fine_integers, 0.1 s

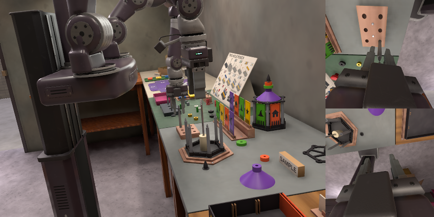R 333 -228 297, 0 0 -100, 14 -99 0, 52. L 300 263 101, 0 0 -100, -100 4 0, 28. Base. Camera 250 -988 475, -2 96 -27, 99 -1 -11
33313,-22840,29663,-31315,-2244,26,5205,29964,26298,10150,-21711,22696,13,2785,0,0,0

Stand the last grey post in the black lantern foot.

33345,-22841,29658,-31306,-2241,23,5205,30082,26179,10169,-21714,22690,6,2785,5,-12,-3
